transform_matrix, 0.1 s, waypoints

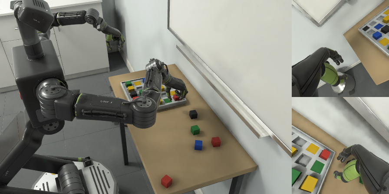R 580 -129 830, 1 1 -100, 99 -14 0, 35, tips 15 22 125, 23 72 126, 6 72 126, -10 41 63, -22 40 57. L 442 339 912, 0 0 -100, -100 9 0, 37, tips 15 -21 124, 23 -73 125, 6 -73 125, -10 -41 66, -21 -39 59. Base. Camera 45 -1077 1669, 30 74 -61, 92 -40 -3
right matrix: 0.140 0.990 0.006 0.580 0.990 -0.140 0.009 -0.129 0.010 0.004 -1.000 0.830; gripper: 0.035; thumb: 0.015 0.022 0.125; index: 0.023 0.072 0.126; middle: 0.006 0.072 0.126; ring: -0.010 0.041 0.063; little: -0.022 0.040 0.057
left matrix: -0.093 -0.996 0.000 0.442 -0.996 0.093 -0.003 0.339 0.003 -0.001 -1.000 0.912; gripper: 0.037; thumb: 0.015 -0.021 0.124; index: 0.023 -0.073 0.125; middle: 0.006 -0.073 0.125; ring: -0.010 -0.041 0.066; little: -0.021 -0.039 0.059
base: 0.000 0.000 0.000

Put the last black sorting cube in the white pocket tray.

right matrix: 0.091 0.996 0.009 0.610 0.996 -0.091 0.012 -0.192 0.012 0.008 -1.000 0.830; ring: -0.010 0.041 0.066; little: -0.021 0.040 0.059
left matrix: -0.094 -0.996 -0.003 0.441 -0.995 0.094 -0.017 0.338 0.017 0.002 -1.000 0.913; gripper: 0.036; index: 0.023 -0.072 0.125; little: -0.021 -0.040 0.059
